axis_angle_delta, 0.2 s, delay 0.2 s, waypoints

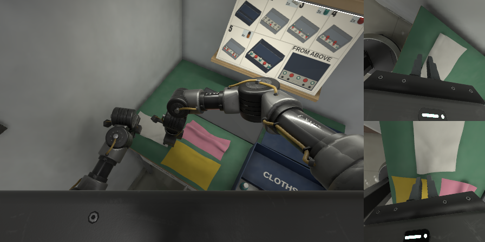R 440 54 55, 7 14 -99, 97 -24 3, 14. L 472 226 57, 18 9 -98, 96 -24 15, 14. Base. Head 0 60. Camera 117 0 788, 50 0 -87, 0 -100 0

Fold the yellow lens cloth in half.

right position: -4.5 0.0 0.5; rotation: -0.07 -0.01 1.00 8.9
left position: -7.0 0.5 0.5; rotation: -0.31 -0.37 0.88 10.0
head: 0.1 0.0
